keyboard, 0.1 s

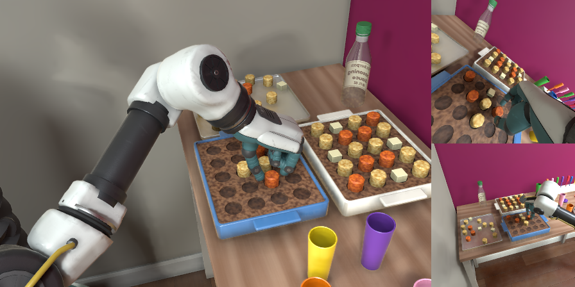R 57 431 472, 0 100 0, 98 0 20, 15, tips 15 26 124, 16 67 126, 7 45 63, -10 43 56, -22 41 51. Base. Camera 487, -5 61 79, 100 8 0

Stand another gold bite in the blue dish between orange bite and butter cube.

> d1 r5 w12 z3 thumb 0 -5 0 index 0 5 0 middle 0 -1 2 ring 0 -1 4 little 1 -1 4
